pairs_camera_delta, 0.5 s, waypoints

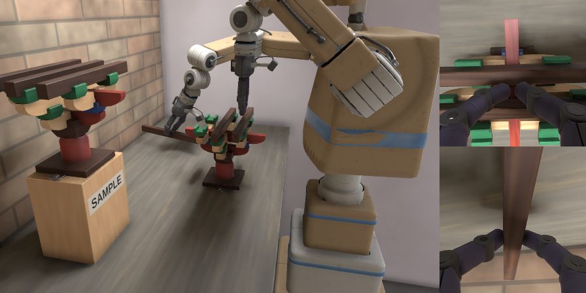R -180 -55 1258, -45 71 54, -48 32 -82, 12, tips 0 -14 145, 0 14 147. L 65 -105 956, -1 93 37, -22 36 -91, 3, tips 0 10 146, 0 -10 147. Base. Camera 487, 1 -93 -37

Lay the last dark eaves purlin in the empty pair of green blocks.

R: position x=+38 y=-45 z=-83 rotation rx=+0.4 ry=-29.6 rz=-12.0 grip=-11 thumb thumb_x=+0 thumb_y=+27 thumb_z=-15 index index_x=+0 index_y=-39 index_z=-26 | L: position x=+5 y=+5 z=+1 rotation rx=-0.1 ry=+0.1 rz=-0.3 grip=+1 thumb thumb_x=+0 thumb_y=+0 thumb_z=+0 index index_x=+0 index_y=-1 index_z=+0
